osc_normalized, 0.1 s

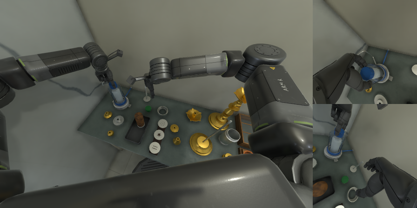R 452 -33 231, 0 0 -100, 98 19 0, 76, tips 15 1 124, 21 92 126, 4 92 126, -13 93 121, -28 93 108. L 558 184 205, -20 -11 -97, -87 -44 23, 49, tips 15 -15 125, 24 -78 125, 6 -79 125, -10 -40 66, -22 -39 60. Base. Head -8 55. Camera 65 -10 649, 57 -9 -82, -15 -99 0

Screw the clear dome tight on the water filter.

[0.000, 0.000, 0.000, 0.000, 0.000, 0.000, -0.59, 0.000, 0.000, 0.000, 0.000, 0.000, 0.000, 0.000, 0.000, 0.000, 0.000, 0.000, 0.000, 0.000, 0.000, 0.000, 0.000, 0.000, 0.000, 0.000, -0.003, 0.348, -0.01, 0.000, 0.000, 0.000, 0.000, 0.000, 0.000, 0.000, 0.000, 0.000, 0.000, 0.000, 0.000, 0.000, 0.000, 0.000, 0.000, 0.000, 0.000, 0.000, 0.000]
